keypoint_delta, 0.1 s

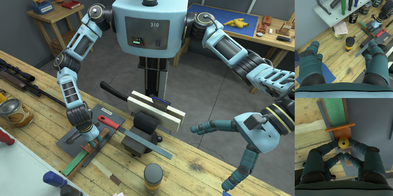R -255 704 316, 0 100 0, -69 0 72, 21, tips 17 -19 130, 19 19 131, -19 7 127, -19 -8 128. L 152 366 130, -71 67 -22, -31 0 95, 112, tips 19 66 131, 19 -66 131, -19 -66 131, -19 66 131. Base. Camera 753, 0 77 64, 100 0 0

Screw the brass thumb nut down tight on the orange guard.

R499492500504499498497499504t500500500i500501500m500501500r500500499 L500500500500500500500500500m500500500r500500500 B500500500
